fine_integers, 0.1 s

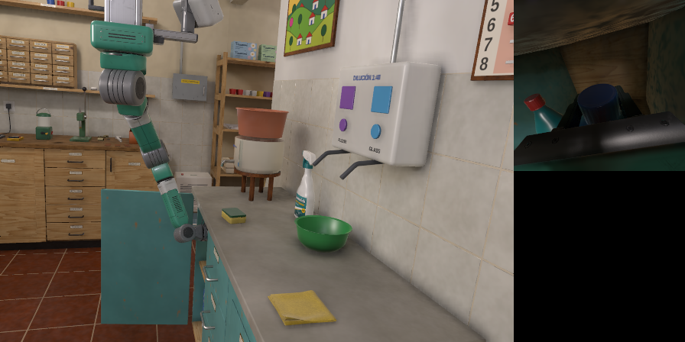R 449 200 713, 96 27 -9, 27 -96 1, 56. Base. Camera 78 -1353 1311, 28 94 -20, 96 -27 8
44877,20022,71258,-21718,-3015,-19919,5592,0,0,0

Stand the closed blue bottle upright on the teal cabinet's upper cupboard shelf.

44877,20026,71150,-21649,-2930,-19919,8492,0,-10,0
